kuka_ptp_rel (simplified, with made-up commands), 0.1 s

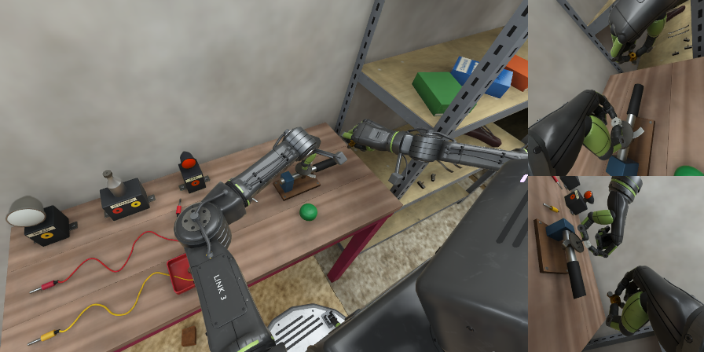R joints 117 92 -129 127 30 -25 26, 476 -342 138, 59 -17 -79, 69 61 39, 8, tips 17 28 106, 18 59 108, 6 44 67, -10 41 59, -22 40 54. L joints 81 -1 -84 76 62 -56 28, 498 -197 102, 4 -7 -100, -58 81 -8, 6, tips 18 -32 106, 18 -61 108, 6 -45 62, -10 -43 56, -22 -42 51. Torso joints 358. Base. Camera 108 217 737, 51 -33 -79, -51 -86 2

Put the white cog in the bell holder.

R: GRIP(4.2)
L: GRIP(0.0)
